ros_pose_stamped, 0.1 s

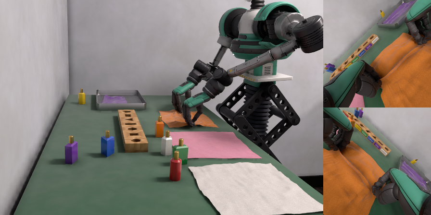R 394 88 15, 0 4 -100, 98 20 1, 0, tips 18 43 121, 22 51 126, 8 49 125, -12 47 121, -28 49 109. L 403 282 14, 0 -3 -100, -97 22 -1, 0, tips 19 -44 120, 19 -55 124, 5 -40 121, -13 -47 122, -28 -49 109. Base. Camera 766 1431 370, -20 -95 -24, -98 19 5
right_pose: {position: {x: 0.3940, y: 0.0884, z: 0.0154}, orientation: {x: -0.631, y: -0.776, z: -0.016, w: 0.012}}
right_gripper: {position: 0.0000}
right_thumb: {thumb_x: 0.0179, thumb_y: 0.0430, thumb_z: 0.1212}
right_index: {index_x: 0.0223, index_y: 0.0507, index_z: 0.1258}
right_middle: {middle_x: 0.0079, middle_y: 0.0488, middle_z: 0.1253}
right_ring: {ring_x: -0.0122, ring_y: 0.0466, ring_z: 0.1211}
right_little: {little_x: -0.0280, little_y: 0.0488, little_z: 0.1091}
left_pose: {position: {x: 0.4030, y: 0.2817, z: 0.0138}, orientation: {x: 0.623, y: -0.782, z: 0.013, w: 0.009}}
left_gripper: {position: 0.0000}
left_thumb: {thumb_x: 0.0186, thumb_y: -0.0436, thumb_z: 0.1202}
left_index: {index_x: 0.0188, index_y: -0.0550, index_z: 0.1243}
left_middle: {middle_x: 0.0050, middle_y: -0.0396, middle_z: 0.1207}
left_ring: {ring_x: -0.0127, ring_y: -0.0469, ring_z: 0.1217}
left_little: {little_x: -0.0279, little_y: -0.0486, little_z: 0.1092}
base: {forward: 0.0000, left: 0.0000, turn_left: 0.000}

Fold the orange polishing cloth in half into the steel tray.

right_pose: {position: {x: 0.3941, y: 0.0892, z: 0.0116}, orientation: {x: -0.631, y: -0.776, z: -0.015, w: 0.011}}
right_thumb: {thumb_x: 0.0199, thumb_y: 0.0698, thumb_z: 0.1064}
right_index: {index_x: 0.0180, index_y: 0.0263, index_z: 0.1133}
right_middle: {middle_x: 0.0053, middle_y: 0.0389, middle_z: 0.1198}
right_ring: {ring_x: -0.0123, ring_y: 0.0471, ring_z: 0.1213}
right_little: {little_x: -0.0279, little_y: 0.0487, little_z: 0.1091}
left_pose: {position: {x: 0.4035, y: 0.2833, z: 0.0113}, orientation: {x: 0.624, y: -0.781, z: 0.011, w: 0.009}}
left_thumb: {thumb_x: 0.0203, thumb_y: -0.0682, thumb_z: 0.1076}
left_index: {index_x: 0.0199, index_y: -0.0361, index_z: 0.1161}
left_middle: {middle_x: 0.0050, middle_y: -0.0366, middle_z: 0.1198}
left_ring: {ring_x: -0.0127, ring_y: -0.0468, ring_z: 0.1217}
left_little: {little_x: -0.0279, little_y: -0.0492, little_z: 0.1094}
base: {forward: 0.0000, left: 0.0001, turn_left: 0.000}
